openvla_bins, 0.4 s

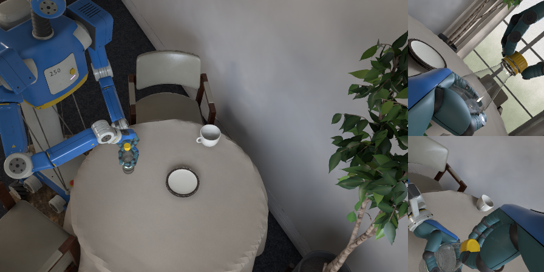R -337 41 1790, -11 57 82, 82 -41 39, 22, tips 19 27 124, 21 65 125, 4 64 125. L -363 125 1849, -30 72 -62, -93 -36 4, 6, tips 14 -35 120, 20 -60 121, 4 -52 116. Base. Camera 2402, 13 -61 -78

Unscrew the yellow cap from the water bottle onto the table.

128 128 128 128 128 128 17 126 128 128 128 128 128 128 128 128 124 126 130 125 146 153 0 128 128 128 128 128 128 128 128 128 128 128 128
